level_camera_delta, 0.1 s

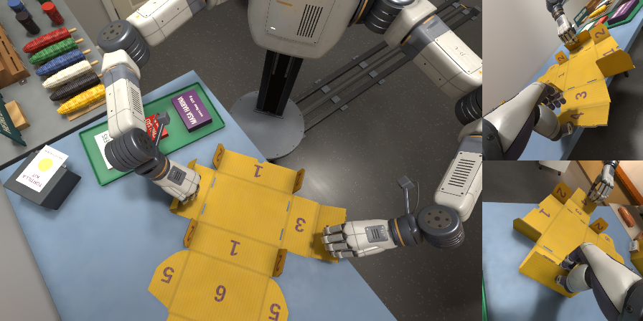R -119 673 187, -14 99 5, 93 15 -33, 0, tips 15 36 125, 21 50 125, 4 51 124, -12 52 122, -28 55 110. L 283 669 56, -21 98 -3, 97 21 10, 41, tips 17 -21 124, 21 -77 125, 4 -77 125, -12 -77 122, -28 -80 109. Base. Camera 1537, 5 93 36, 100 -5 0

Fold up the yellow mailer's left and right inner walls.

R510503496500501499505t500497500i501505500m500505500r500505500l499505500 L496504502501500501483t505493499i500500500m500501501r499500500l501500500 B500500500
